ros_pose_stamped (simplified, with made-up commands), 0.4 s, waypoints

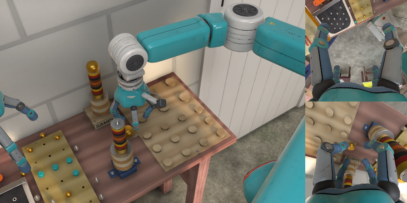R 500 -69 137, 0 0 -100, 69 72 0, 46, tips 0 -30 123, 30 0 123, 0 30 123, -29 0 123. L 508 249 374, 0 0 -100, 0 -100 0, 126, tips 0 73 123, 73 0 123, 0 -73 123, -73 0 123. Camera 109 336 819, 42 -52 -74, -79 -61 -2
right_pose: {position: {x: 0.5005, y: -0.0692, z: 0.1372}, orientation: {x: -0.372, y: -0.928, z: 0.001, w: 0.001}}
right_gripper: {position: 0.0459}
right_thumb: {thumb_x: 0.0000, thumb_y: -0.0296, thumb_z: 0.1228}
right_index: {index_x: 0.0296, index_y: 0.0000, index_z: 0.1232}
right_middle: {middle_x: 0.0000, middle_y: 0.0298, middle_z: 0.1228}
right_ring: {ring_x: -0.0294, ring_y: 0.0000, ring_z: 0.1232}
left_pose: {position: {x: 0.5077, y: 0.2490, z: 0.3737}, orientation: {x: 1.000, y: 0.000, z: -0.001, w: 0.000}}
left_gripper: {position: 0.1261}
left_thumb: {thumb_x: 0.0000, thumb_y: 0.0727, thumb_z: 0.1231}
left_index: {index_x: 0.0728, index_y: 0.0000, index_z: 0.1231}
left_middle: {middle_x: 0.0000, middle_y: -0.0728, middle_z: 0.1231}
left_ring: {ring_x: -0.0728, ring_y: 0.0000, ring_z: 0.1231}

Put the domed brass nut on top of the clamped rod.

right_pose: {position: {x: 0.5404, y: -0.0822, z: 0.0746}, orientation: {x: -0.153, y: -0.988, z: -0.002, w: 0.000}}
right_gripper: {position: 0.0456}
right_thumb: {thumb_x: 0.0000, thumb_y: -0.0297, thumb_z: 0.1228}
right_index: {index_x: 0.0299, index_y: 0.0000, index_z: 0.1232}
right_middle: {middle_x: 0.0000, middle_y: 0.0300, middle_z: 0.1226}
right_ring: {ring_x: -0.0298, ring_y: 0.0000, ring_z: 0.1232}
left_pose: {position: {x: 0.5075, y: 0.2488, z: 0.3737}, orientation: {x: 1.000, y: 0.000, z: -0.001, w: 0.000}}
